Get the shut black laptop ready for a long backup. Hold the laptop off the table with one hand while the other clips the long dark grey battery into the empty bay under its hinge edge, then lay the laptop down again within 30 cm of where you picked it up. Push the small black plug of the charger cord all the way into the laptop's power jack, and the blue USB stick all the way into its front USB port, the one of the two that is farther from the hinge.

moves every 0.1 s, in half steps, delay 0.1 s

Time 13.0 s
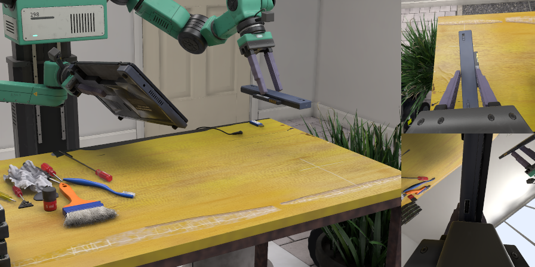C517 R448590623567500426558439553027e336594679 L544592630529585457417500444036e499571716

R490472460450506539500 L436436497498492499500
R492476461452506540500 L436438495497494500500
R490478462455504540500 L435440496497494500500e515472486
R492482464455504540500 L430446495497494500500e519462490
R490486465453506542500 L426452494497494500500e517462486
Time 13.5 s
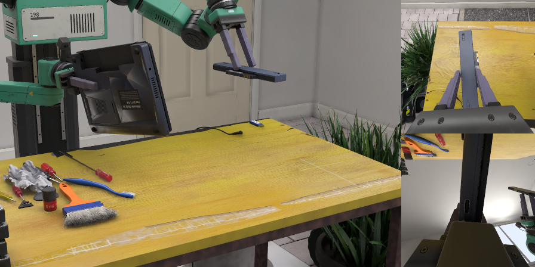C517 R446586612566497425575493566027e337595678 L527577628533584458421500438036e501568714

R492490467453506542500 L422462493497492500500e513466479
R492490469455504540500 L418470490498492499500e509468474
R491494471456504541500 L417476489498494499500e506470468
R493496475455506543500 L416482490499494502500e502472464
R494496479455506543500 L416486490499494502500e499472459
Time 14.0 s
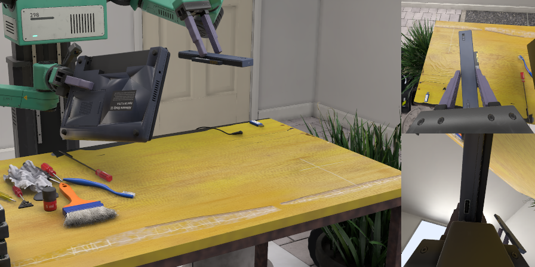C517 R445586603565497424567550555027e338596675 L507570625537584459426500433036e505558709

R496496483455504543500 L416486490497494500500e495472456
R495500488455504543500 L415488488497494500500e491470450
R495496493455504543500 L415490488498494499500e488470447
R495498496456504544500 L418494482498494499500e479464439
R497498500458504543500 L420496476497492500500e474464438
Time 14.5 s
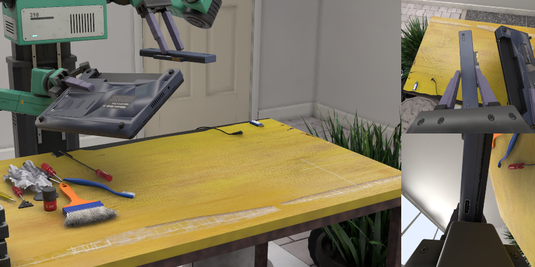C517 R444589599565496424536590526027e339596672 L484568621540583461430500428036e503550696

R499498502460504537500 L425502467497492500500e470466440
R499498502465504531500 L433508461498494499500e465466443
R499494502473502522500 L446512458498494499500e467466453
R499492502481502513500 L456514462497494500500e467470461
Re499500489 L468510470e475478473
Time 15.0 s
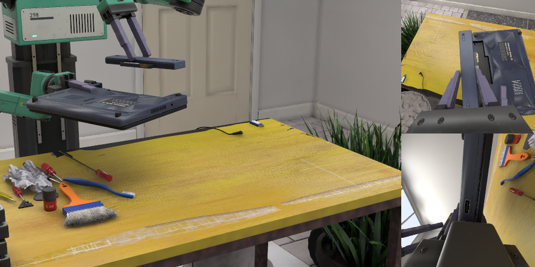C517 R444590598564496423505600499027e339596673 L467571610543582463436500423036e494540680

R500490506491500498500 L480506480497498500500e483486483
L490502494
R500488503
L499496504
hold
